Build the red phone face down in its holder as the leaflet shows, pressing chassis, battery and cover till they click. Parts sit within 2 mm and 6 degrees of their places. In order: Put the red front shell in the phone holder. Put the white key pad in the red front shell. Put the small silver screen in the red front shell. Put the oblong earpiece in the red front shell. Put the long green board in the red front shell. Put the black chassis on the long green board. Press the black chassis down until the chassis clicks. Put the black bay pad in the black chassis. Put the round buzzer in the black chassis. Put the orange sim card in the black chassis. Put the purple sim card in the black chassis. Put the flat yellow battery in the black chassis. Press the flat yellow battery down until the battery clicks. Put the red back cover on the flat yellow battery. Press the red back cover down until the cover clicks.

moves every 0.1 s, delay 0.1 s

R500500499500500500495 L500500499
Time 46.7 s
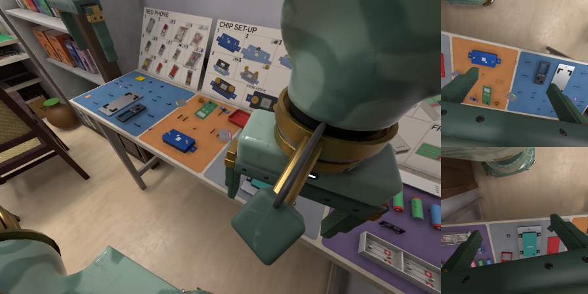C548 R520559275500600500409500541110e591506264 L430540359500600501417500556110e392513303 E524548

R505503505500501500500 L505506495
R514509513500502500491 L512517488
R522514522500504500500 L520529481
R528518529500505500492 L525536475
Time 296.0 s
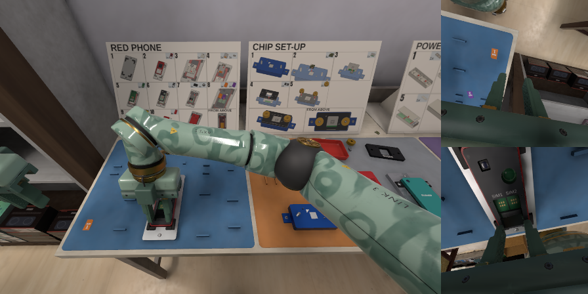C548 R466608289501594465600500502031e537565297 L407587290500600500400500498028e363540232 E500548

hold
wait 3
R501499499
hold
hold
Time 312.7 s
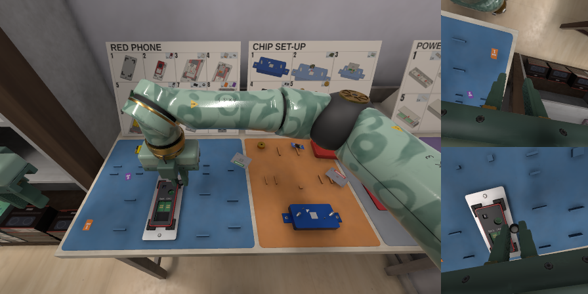C548 R475599308502600501600498501015e548546304 L407587290500600500400500498028e363540232 E500548

R485519500
R496513501
hold
R501500501
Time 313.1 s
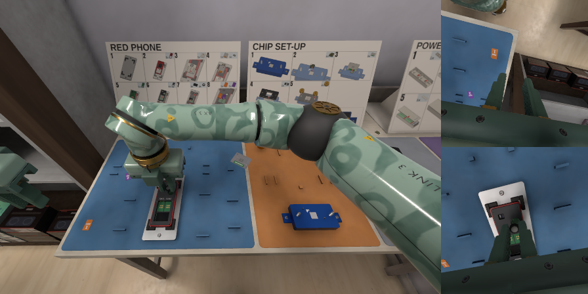C548 R468605308502600501600498501015e539549302 L407587289500600500400500498028e363540232 E500548

hold
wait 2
R501505500500499501500
R501511500
R501512500
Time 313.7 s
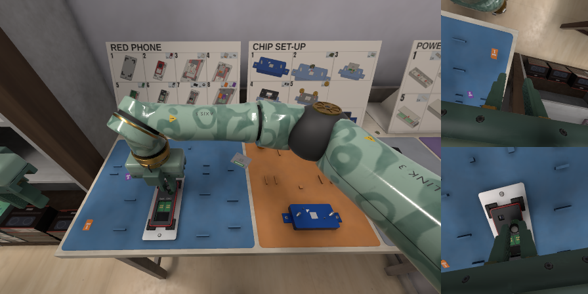C548 R468606308501600501600499502015e540550302 L407587290500600500400500498028e363540232 E500548

R500508500
R500504500
hold
hold
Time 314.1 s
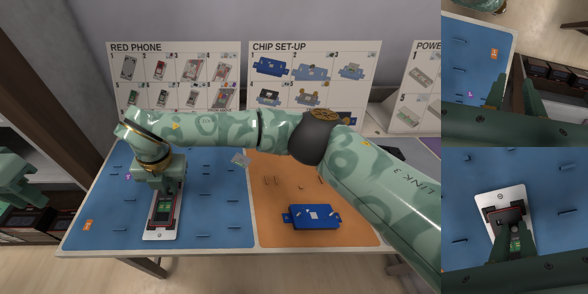C548 R469609308501600501600499502015e540553302 L407587290500600500400500498028e363540232 E500548

R500499499
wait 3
R500499499
hold
R501499499
hold
hold
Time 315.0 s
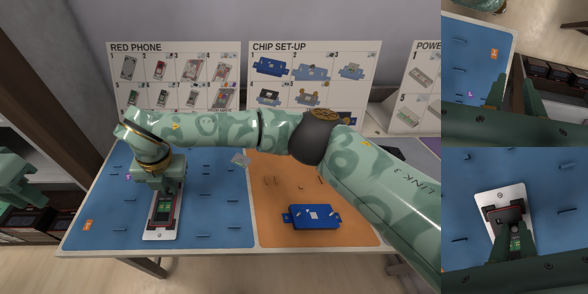C548 R469609308500600501600499502015e540553302 L407587290500600500400500498028e363540232 E500548

hold
R500499500500501500506
hold
hold
hold
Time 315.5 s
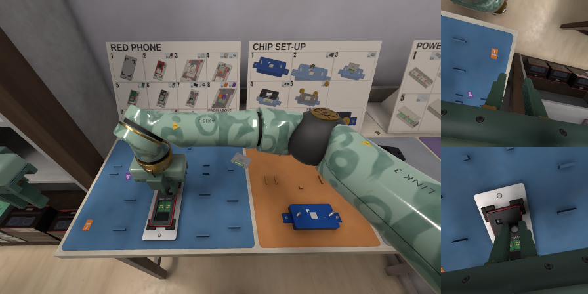C548 R469609308501600501600499501015e541552302 L407587290500600500400500498028e363540232 E500548

hold
hold
R500496499
R500489499
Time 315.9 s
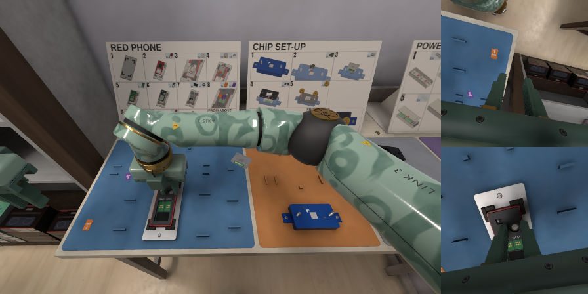C548 R469609308501600501600499501021e540552302 L407587290500600500400500498028e363540232 E500548

R500488500
R501493500
hold
hold
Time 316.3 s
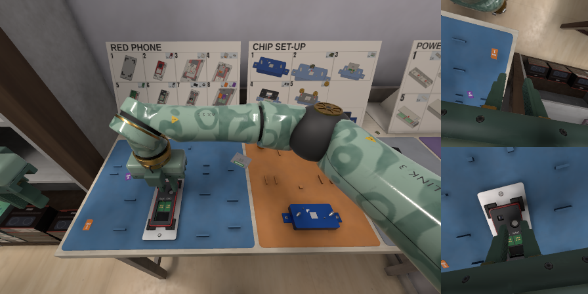C548 R469605308500600501600500501021e541550302 L407587290500600500400500498028e363540232 E500548

hold
R502485499
R506470499e505485503
R519464498501499500500
R534468496
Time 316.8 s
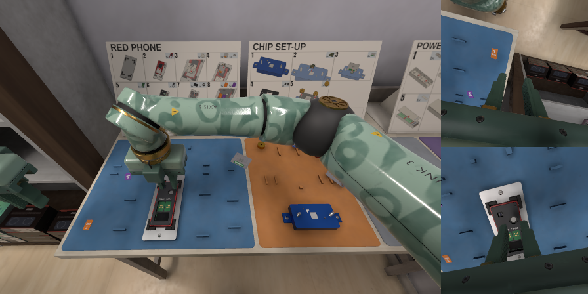C548 R470599308500600501600500501021e542547303 L407587290500600500400500498028e363540232 E500548

R546479495
R553490495
R555496494
R556498493
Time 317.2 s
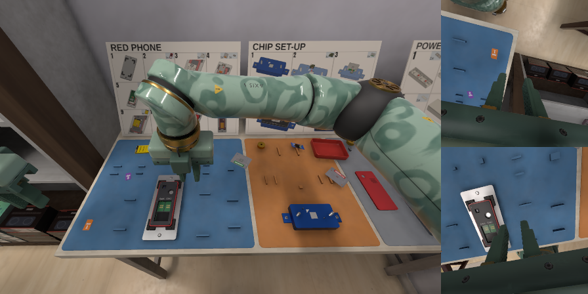C548 R487590306500600502600500502021e559542306 L407587290500600500400500498028e363540232 E500548

R555498493499500499500
R556498494e554503489
R556498494
R556499494
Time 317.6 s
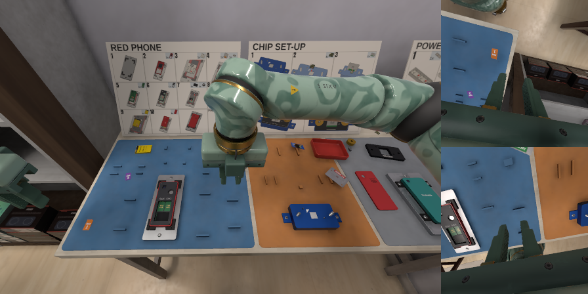C548 R510589303500600502600500502021e582542303 L407587290500600500400500498028e363540232 E500548

R556499493
R556499493
R556500493
R556500494
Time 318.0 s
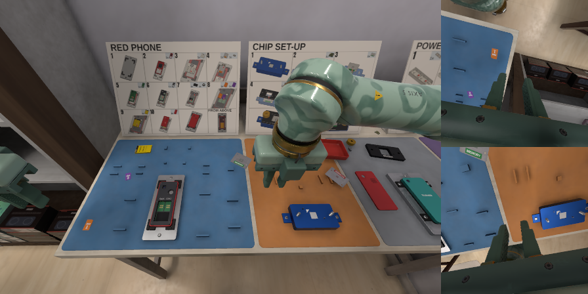C548 R533588301500600501600500502021e605542293 L407587290500600500400500498028e363540232 E500548

R555500494
R555501494
R553501494
R549501494499500500500
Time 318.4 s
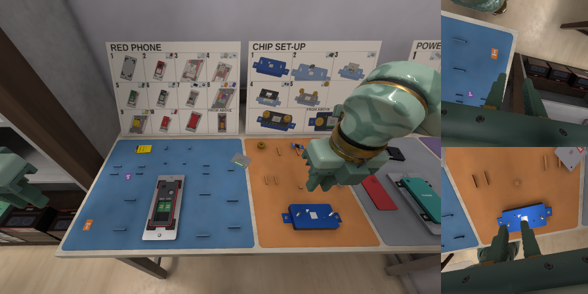C548 R557588298500600501600500502021e625541274 L407587290500600500400500498028e363540232 E500548

R538501496
R526501497
R512500499
R504500499
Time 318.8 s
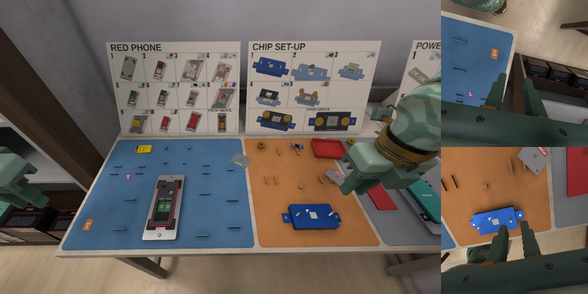C548 R573589297499600500600501502021e634540258 L407587290500600500400500498028e363540232 E500548

hold
hold
hold
B500495500
B500485500
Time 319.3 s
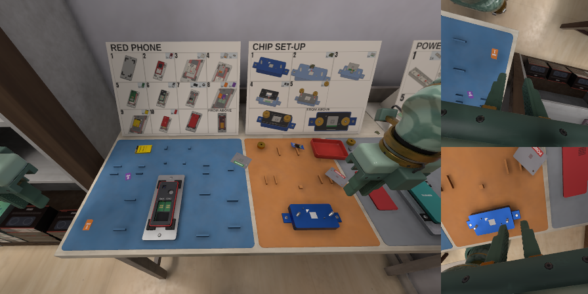C548 R574589296500600500600500502021e634540257 L407587290500600500400500498028e363540232 E500548

R502500500 B500474500
B501465500
B501457500
B501450500
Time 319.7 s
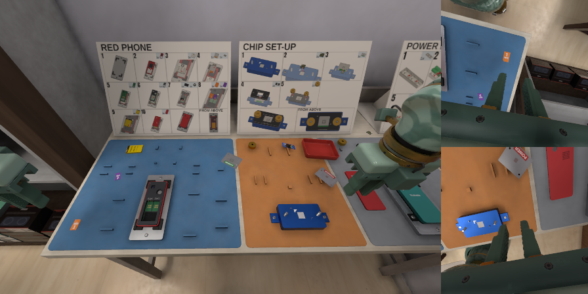C548 R574589297500600500600500502021e635540257 L407587290500600500400500498028e363540232 E500548

B501445500
B501442501
B501441501
B501442500
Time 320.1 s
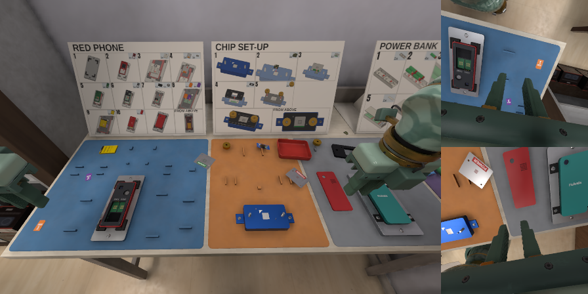C548 R574589297500600500600500502021e634540257 L407587290500600500400500498028e363540232 E500548

B501445500
B500451500
B500457500
B501466500
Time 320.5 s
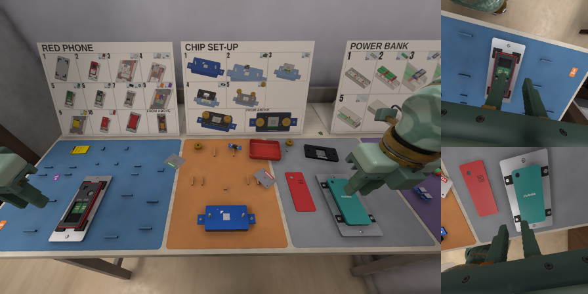C548 R574589296500600500600500502021e634540257 L406587290500600500400500498028e362540232 E500548

B501476500
B500487500
hold
hold
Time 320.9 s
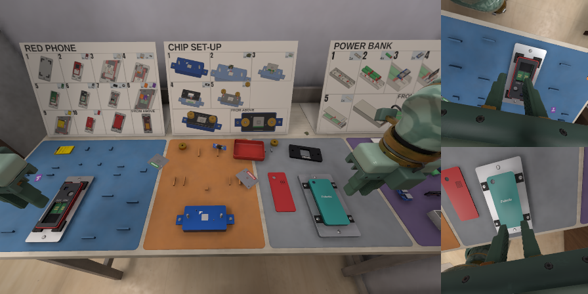C548 R574589296499600500600501502021e634540256 L406587289500600500400500498028e362540232 E500548

hold
hold
hold
hold
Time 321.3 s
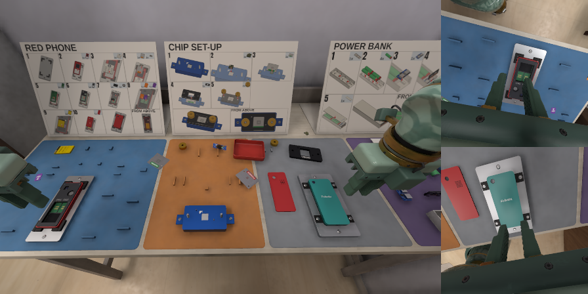C548 R574589296500600500600500502021e634540257 L407587290500600500400500498028e363540232 E500548

hold
L488502501
L474504502501500500503
L462506503502500500500
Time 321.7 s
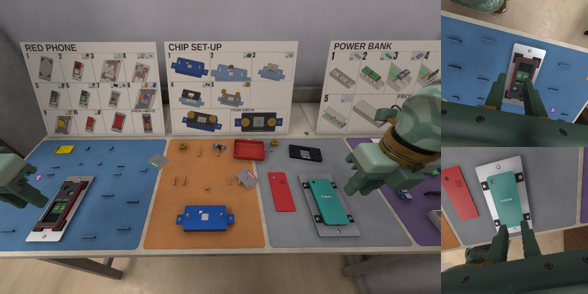C548 R574589296500600500600500502021e634540257 L405587290500600500400500498028e362541231 E500548

L456507503
L453508504502501501500
L452508504e502511484
L452508504502500501500e502511488
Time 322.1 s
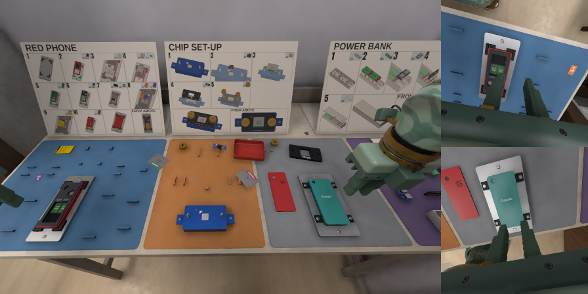C548 R574589297500600500600500502021e634540257 L387590291501600502400501499031e363545222 E500548

L452508505502500500503e502509493
L452509504502501501500
L453511504502501501500
L461519503
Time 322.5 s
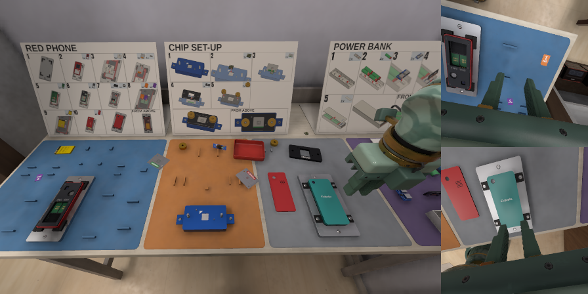C548 R574589297500600500600500502021e634540257 L367594293501600504400501500034e364549219 E500548

L471526503501500501500
L484525501
L494520500e501506498
L499511500
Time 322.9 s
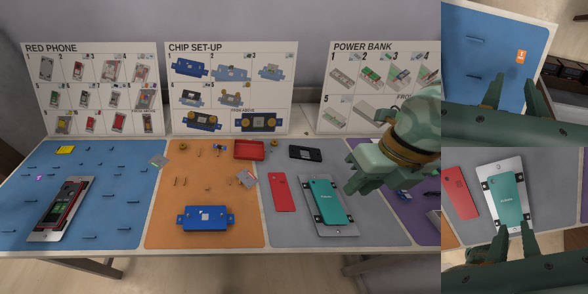C548 R574589297500600500600500502021e634540257 L354604294501600505400501500034e364549219 E500548

hold
hold
hold
L500500500
L500501500501500500476
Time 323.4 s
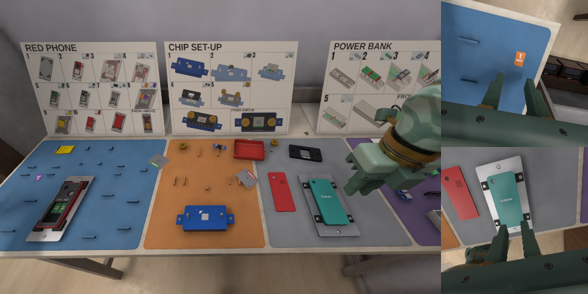C548 R574589297500600500600500502021e634540257 L354606294500600506400500500034e364550219 E500548

L499505499
L498509498500500500491
L498510499
L499509500
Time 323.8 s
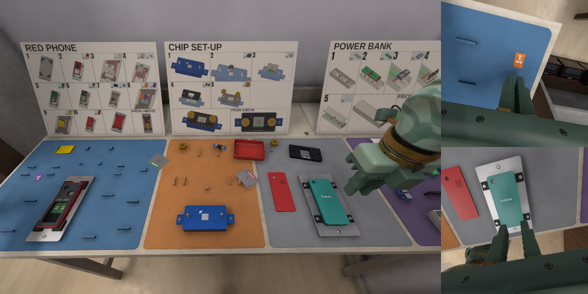C548 R574589297500600500600500502021e634540257 L353608294500600506400500500004e364550219 E500548

L500507500e499495502
L500506499
L500505499
L500504499
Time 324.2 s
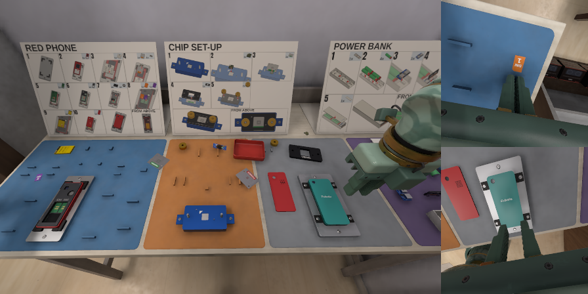C548 R574589297500600500600500502021e634540257 L353612294500600506400500500004e364549219 E500548

hold
L500500500
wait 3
L500501500
L500501499
hold
L500501498
L500501497
L500502496
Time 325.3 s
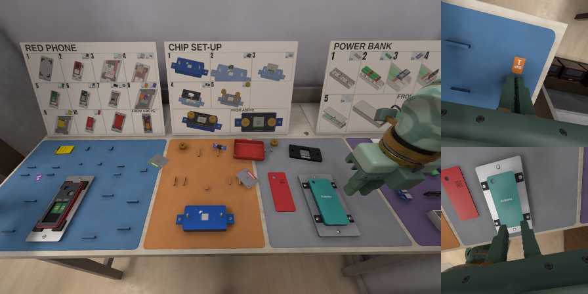C548 R574589297500600500600500502021e634540257 L353613294500600506400500500004e364549219 E500548

L500502495
L500502495
L500502495
L500502495
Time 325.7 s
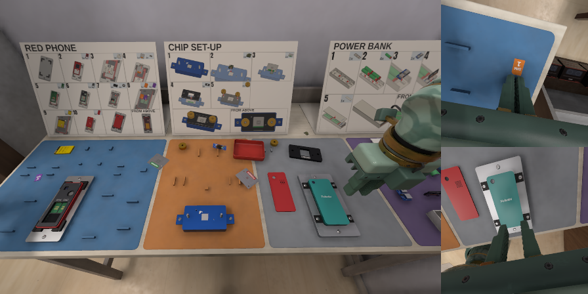C548 R574589297500600500600500502021e634540257 L353613293500600507400500500004e364549218 E500548

L500502494
L500502495
L499501497
L499501496
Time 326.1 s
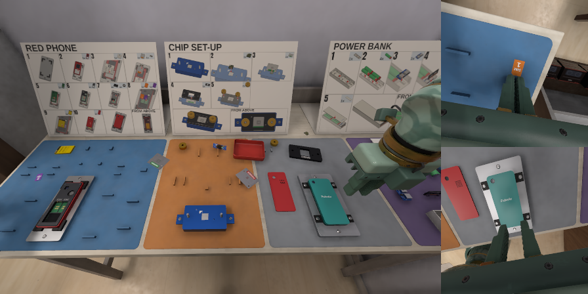C548 R574589297500600500600500502021e634540257 L353613292500600507400500500004e364550217 E500548

L500501496
L500501496
L500502497
L500502497
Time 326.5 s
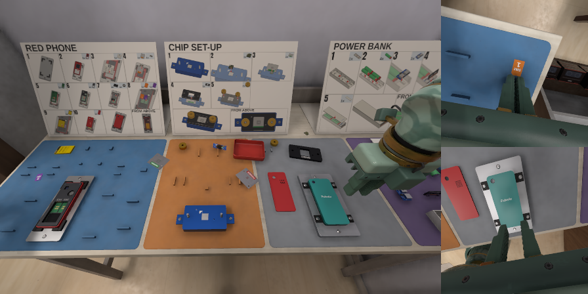C548 R574589297500600500600500502021e634540257 L353613290500600506400500500004e364550216 E500548

L500501497
L500501496
L500501497
L500502497
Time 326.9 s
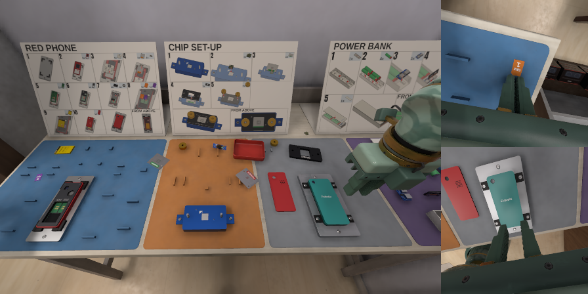C548 R574589297500600500600500502021e634540257 L353613289500600506400500500004e364551214 E500548

L500501497
L500501496
L500502496
L500502496
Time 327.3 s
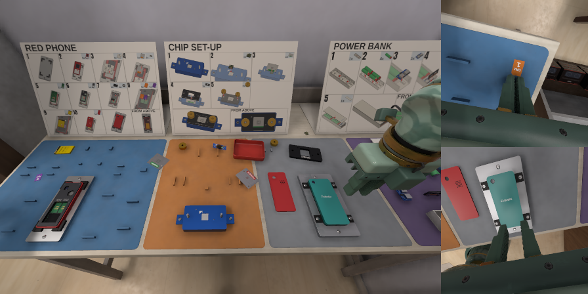C548 R574589297500600500600500502021e634540257 L353613288500600506400500500004e365551213 E500548

L499501496
L499501496
L500502497
L500501497
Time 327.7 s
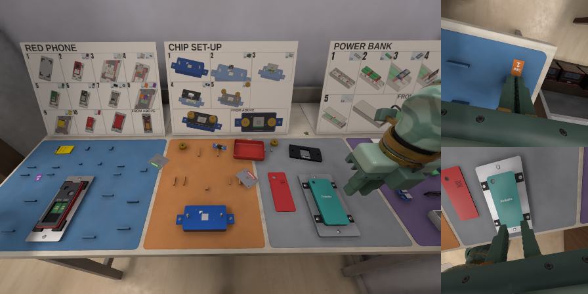C548 R574589297500600500600500502021e634540257 L353613287500600506400500500004e365551212 E500548

L500501497
L500501496
L500502497
L500501497
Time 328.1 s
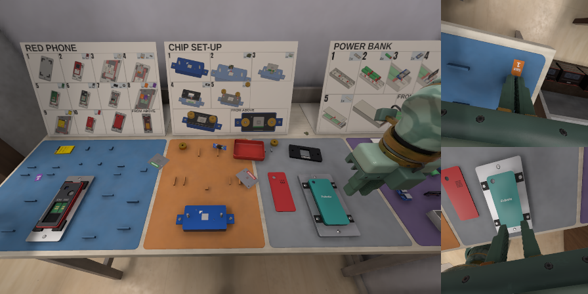C548 R574589297500600500600500502021e634540257 L353613286500600506400500500004e365552211 E500548

L500501497
L499501497
L499501497
L500501497
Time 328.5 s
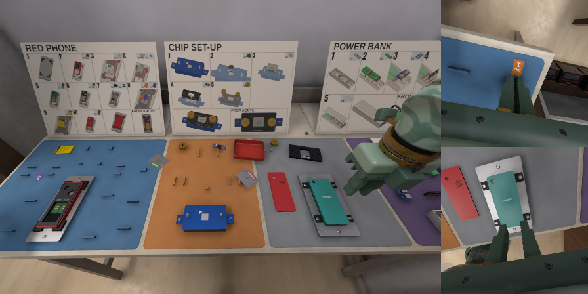C548 R574589297500600500600500502021e634540257 L353613284500600506400500500004e366552210 E500548

L500501497
L500501497
L500501497
L500501497
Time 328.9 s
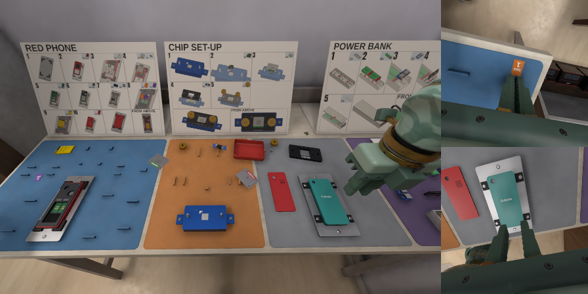C548 R574589297500600500600500502021e634540257 L353613283500600506400500500004e366552209 E500548

L500501497
L500501497
hold
hold
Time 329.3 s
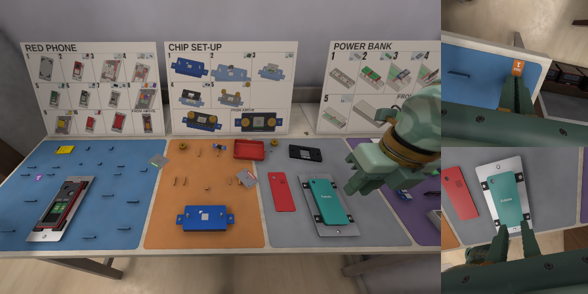C548 R574589297500600500600500502021e634540257 L353613282500600506400500500004e366552208 E500548

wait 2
L499501499
L499501498
L499502497
hold
L499501496
L500501496
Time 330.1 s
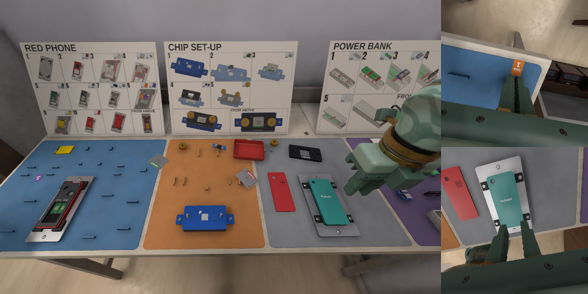C548 R574589297500600500600500502021e634540257 L353613282500600506400500500004e366553207 E500548

L500502497
L500501498
L499501497
L499501497
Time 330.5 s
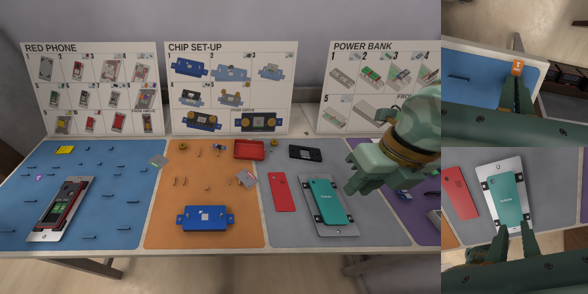C548 R574589297500600500600500502021e634540257 L353613281500600506400500500004e367553206 E500548

hold
hold
L500497500
L500495501500500500505
L500493500498501500500
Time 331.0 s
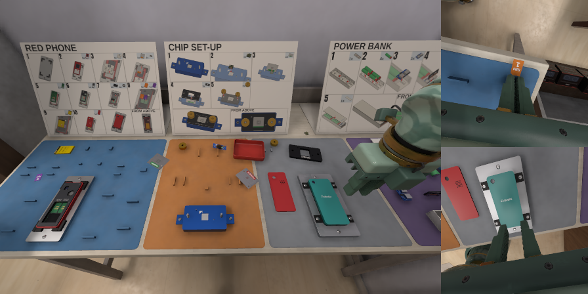C548 R574589297500600500600500502021e634540257 L353613280500600506400500500004e367553205 E500548

L500493497494501500505
L500495492490500500500
L500498488487499500507
L500499487485500500500
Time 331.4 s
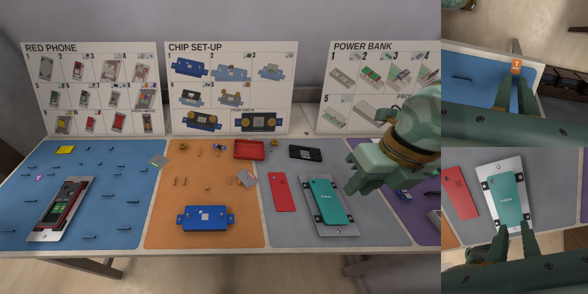C548 R574589297500600500600500502021e634540257 L353610279500600498400500501012e366550208 E500548

L500498487484500500506
L500498487485500500500
L499498488486500500500
L499499491489500500500
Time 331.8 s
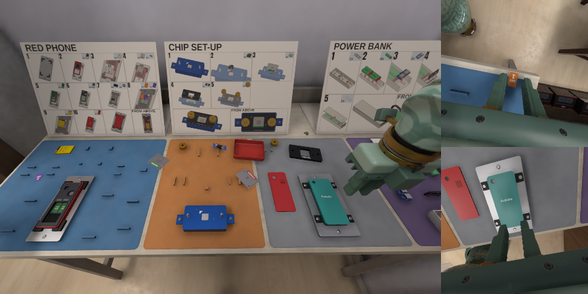C548 R574589297500600500600500502021e634540257 L353610273500597477400500500025e364545215 E500548

L500499494493500500500
hold
L500499499499500500503
hold
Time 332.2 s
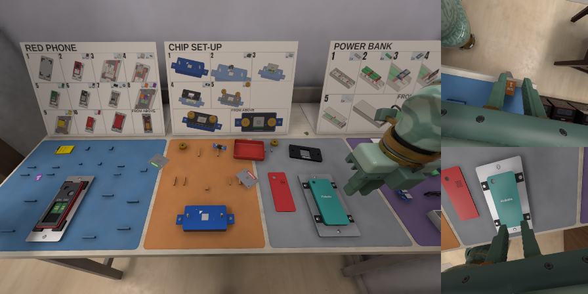C548 R574589297500600500600500502021e634540257 L353609271500594466400500501025e363544219 E500548

L500500500
hold
hold
L501504499500499500494
